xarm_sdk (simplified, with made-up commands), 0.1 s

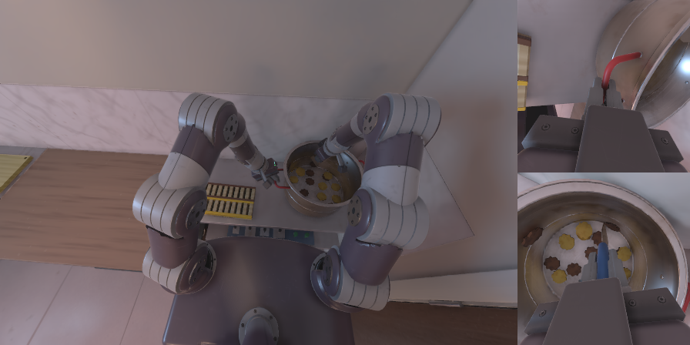R 534 -221 978, 37 4 -93, 55 -81 18, 18. L 423 -30 947, 11 -49 -87, 17 -85 50, 9. Base. Camera 14 5 1616, 55 5 -84, 9 -100 0
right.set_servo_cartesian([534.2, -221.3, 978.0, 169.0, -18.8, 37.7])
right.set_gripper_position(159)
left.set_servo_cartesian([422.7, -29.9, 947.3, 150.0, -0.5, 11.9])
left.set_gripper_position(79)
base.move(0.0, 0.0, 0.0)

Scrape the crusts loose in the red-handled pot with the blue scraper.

right.set_servo_cartesian([529.4, -215.6, 987.2, 176.7, -20.4, 21.4])
right.set_gripper_position(0)
left.set_servo_cartesian([422.3, -30.1, 947.4, 149.9, -0.6, 11.2])
left.set_gripper_position(0)
base.move(-0.1, -0.1, 0.0)
